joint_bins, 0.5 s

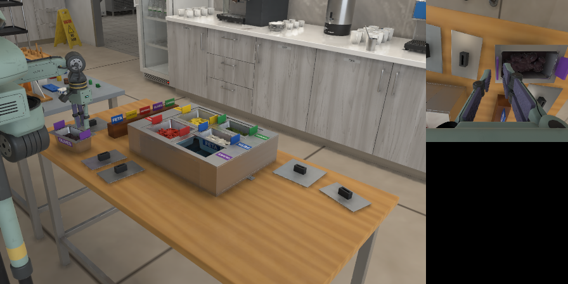R joints -99 99 78 119 -104 -96 -31, 548 258 130, 0 0 -100, -16 99 0, 24. Torso joints 604. Base. Camera -127 -1065 750, 66 61 -44, 68 -73 2

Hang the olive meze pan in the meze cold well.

126 129 132 129 130 134 127 51 128 128 128 128
